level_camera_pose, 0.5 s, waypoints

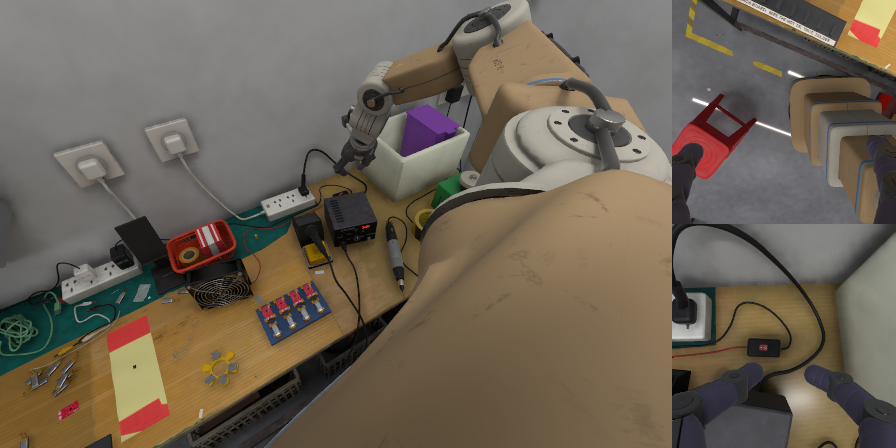R 47 554 660, -10 91 40, 91 -8 41, 32, tips 0 -25 146, 0 24 146. L -379 349 -160, 0 100 0, 57 0 82, 126, tips 0 75 146, 0 -74 147. Base. Head -55 50. Camera 689, 0 77 64, 100 0 0
R512639415490591540591492541032t500500500i500500500 L405587210500600500557500582126t500500500i500500500 B500500500 E500500

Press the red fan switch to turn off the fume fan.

R512642416490591540591492541032t500499500
